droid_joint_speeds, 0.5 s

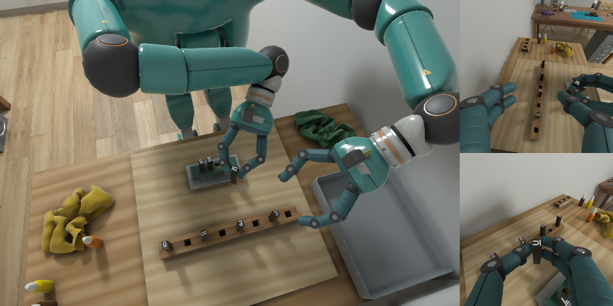R joints 121 28 -91 101 -117 115 43, 524 -57 1038, 63 -56 -53, -66 -75 1, 9, tips 0 -13 145, 12 14 146, -12 13 147. L joints 117 42 -87 45 -28 73 -158, 642 8 1121, 0 -76 -65, -100 0 0, 65, tips 0 42 145, 12 -40 147, -12 -41 146. Torso joints 446. Base. Camera 722 -161 1551, -42 18 -89, 36 93 3

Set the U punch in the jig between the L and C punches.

[0.41, -0.46, -0.65, -0.86, 1.28, 0.00, 0.63, 1.00, 0.000, 0.000, 0.000, 0.000, 0.000, 0.000, 0.000, 0.000, 0.000, 0.00, 0.00, 0.00, 0.00, 0.00, 0.00, 0.00, 0.48, 0.000, 0.000, 0.000, 0.000, 0.000, 0.000, 0.000, 0.000, 0.000, 0.000, 0.000, 0.000, 0.000]
